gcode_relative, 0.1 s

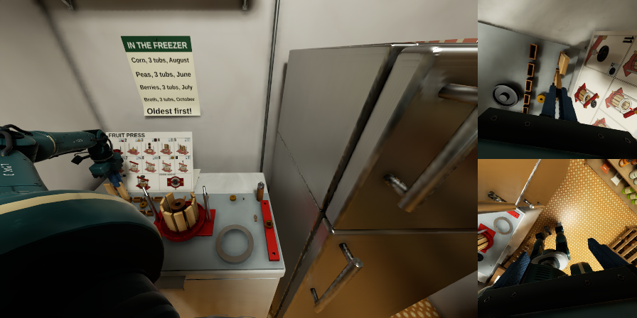R 282 -176 516, 0 0 -100, -9 -100 0, 110. L 235 760 127, 0 0 -100, 81 58 0, 8. Base. Head 34 34. Camera 103 50 587, 69 47 -55, 56 -83 0

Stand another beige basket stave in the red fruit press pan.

T2 G91 G1 X1.1 Y-1.6 Z16.9 A0.0 B0.0 C0.0 S0.0
